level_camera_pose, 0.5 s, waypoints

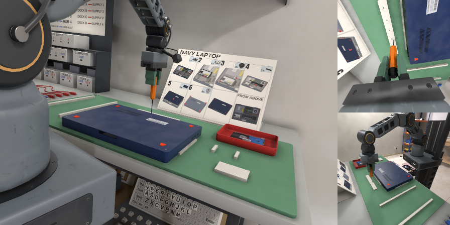R -45 119 824, 0 100 0, -50 0 -87, 18. Base. Camera 257, 3 27 96, 99 -12 0
R489530456500600500450500413018 B500500500

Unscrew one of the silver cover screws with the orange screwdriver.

R484522453500600501414500449008
